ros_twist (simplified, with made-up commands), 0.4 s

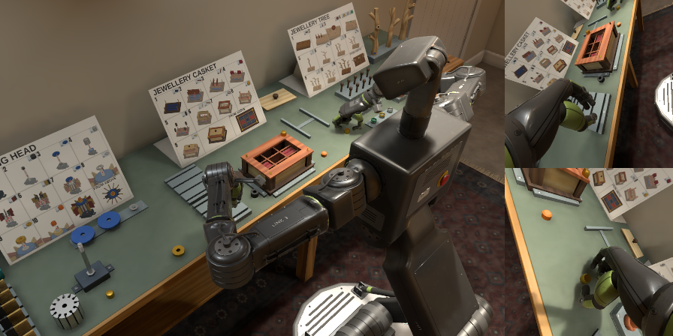R 450 -363 14, 1 -1 -100, 77 64 1, 23, tips 17 20 107, 17 74 108, 6 43 74, -10 40 66, -21 39 59. L 370 278 125, -1 -1 -100, -64 77 0, 13, tips 15 -33 124, 23 -61 125, 6 -61 126, -9 -40 66, -21 -39 59. Base. Camera -391 886 1125, 56 -50 -67, -67 -74 -1

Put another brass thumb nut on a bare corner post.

right_twist: {linear: {x: 0.000, y: -0.001, z: -0.035}, angular: {x: 0.01, y: 0.00, z: 0.00}}
right_gripper: {position: 0.023}
right_thumb: {thumb_x: 0.000, thumb_y: 0.000, thumb_z: 0.000}
right_index: {index_x: 0.000, index_y: 0.000, index_z: 0.000}
right_middle: {middle_x: 0.000, middle_y: 0.000, middle_z: 0.000}
right_ring: {ring_x: 0.000, ring_y: 0.000, ring_z: 0.000}
right_little: {little_x: 0.000, little_y: 0.000, little_z: 0.000}
left_twist: {linear: {x: 0.000, y: 0.000, z: 0.000}, angular: {x: 0.00, y: 0.00, z: 0.00}}
left_gripper: {position: 0.013}
left_thumb: {thumb_x: 0.000, thumb_y: 0.000, thumb_z: 0.000}
left_index: {index_x: 0.000, index_y: 0.000, index_z: 0.000}
left_middle: {middle_x: 0.000, middle_y: 0.000, middle_z: 0.000}
left_ring: {ring_x: 0.000, ring_y: 0.000, ring_z: 0.000}
left_little: {little_x: 0.000, little_y: 0.000, little_z: 0.000}
cmd_vel: {linear: {x: 0.000, y: 0.000}, angular: {z: 0.000}}
